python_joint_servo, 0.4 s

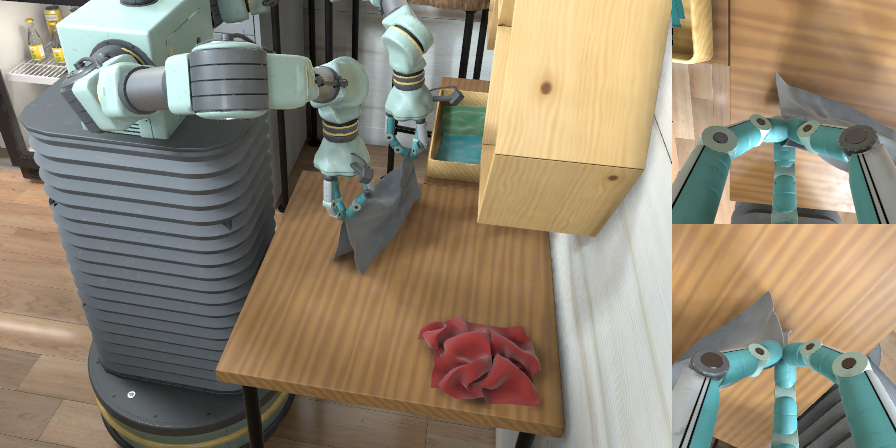R joints 118 32 -123 118 -104 81 47, 440 -168 134, 6 -8 -99, -99 -14 -5, 0, tips 0 -10 145, 6 4 144, -5 4 144. L joints 101 19 -102 92 -116 97 -9, 534 62 134, 10 2 -99, 61 -79 4, 0, tips 0 9 144, 6 -1 143, -9 -4 144. Torso joints 262. Base. Camera 621 -1096 846, -16 77 -62, 98 21 0
right.servo_j([2.061, 0.557, -2.146, 2.067, -1.813, 1.414, 0.825])
right.gripper.move(0.000)
right.move_thumb(0.000, -0.010, 0.145)
right.move_index(0.006, 0.004, 0.144)
right.move_middle(-0.005, 0.004, 0.144)
left.servo_j([1.759, 0.337, -1.774, 1.612, -2.019, 1.694, -0.162])
left.gripper.move(0.000)
left.move_thumb(0.000, 0.009, 0.144)
left.move_index(0.006, -0.001, 0.143)
left.move_middle(-0.009, -0.004, 0.144)
torso.move(0.262)
base.move(0.000, 0.000, 0.000)

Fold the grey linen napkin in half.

right.servo_j([2.080, 0.528, -2.134, 2.165, -1.861, 1.484, 1.155])
right.move_thumb(0.000, 0.000, 0.140)
right.move_index(-0.006, -0.003, 0.136)
right.move_middle(0.006, -0.004, 0.137)
left.servo_j([1.767, 0.278, -1.782, 1.553, -2.031, 1.622, -0.354])
left.move_thumb(0.000, 0.002, 0.140)
left.move_index(-0.005, 0.003, 0.137)
left.move_middle(0.004, 0.003, 0.137)
